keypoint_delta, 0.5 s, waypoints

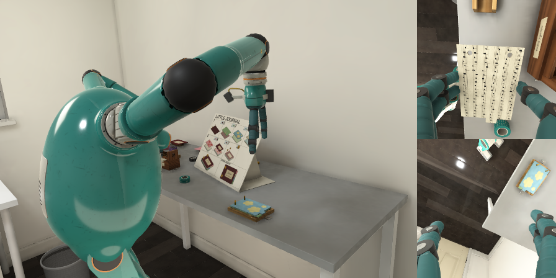R 115 214 825, 0 100 0, 28 -1 96, 126, tips 0 -75 146, 12 74 147, -12 74 147. L -306 449 1498, -4 100 -3, 74 5 67, 83, tips 0 52 145, 12 -48 146, -12 -48 147. Base. Camera 539, -1 24 97, 100 6 0

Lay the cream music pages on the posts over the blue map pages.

R500500500i500500500m500500500 L648500352490499491512502511t500496500i500503500m500504500 B500500500
